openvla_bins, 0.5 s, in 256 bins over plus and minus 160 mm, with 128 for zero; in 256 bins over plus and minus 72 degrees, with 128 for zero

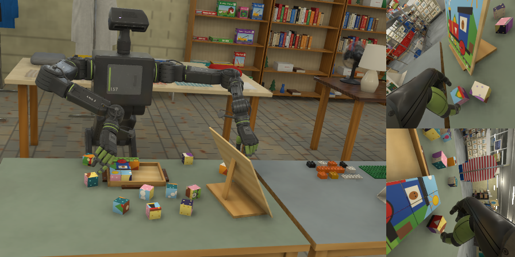R -356 145 1530, -59 81 -5, 52 33 -79, 33, tips 15 14 125, 15 80 125, 6 43 74, -10 40 66, -21 39 59. L 209 126 1757, -11 94 33, -40 -35 84, 33, tips 15 -13 124, 15 -80 126, 7 -43 74, -10 -40 66, -22 -39 59. Base. Camera 742, 11 -94 -33

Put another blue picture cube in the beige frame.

128 128 128 128 128 128 88 128 128 128 128 128 128 128 128 128 128 128 128 128 128 128 131 131 126 128 128 128 88 128 128 128 128 128 128 128 128 128 128 128 128 128 128 128 128 128 128
